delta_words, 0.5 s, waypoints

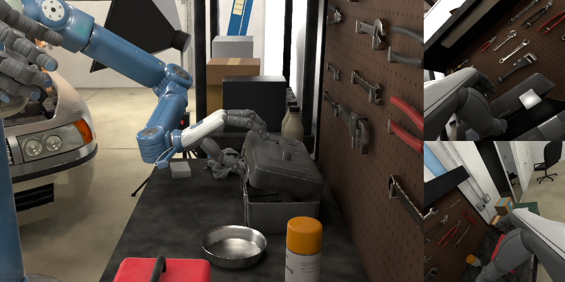R -251 92 742, 83 51 25, 20 15 -97, 136, tips 21 -16 175, 30 148 177, 6 149 178, -18 150 173, -40 147 146. L 107 419 1225, 88 47 -3, -47 88 2, 79, tips 21 -14 177, 30 -115 178, 6 -115 178, -18 -116 173, -39 -119 155. Camera 596, 0 31 95, 100 1 0

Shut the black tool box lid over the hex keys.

R right 0 tipaway 0 L left 13 down 29 tipleft 5 close 5t500495500i500500500m500500500r500501500l500501500
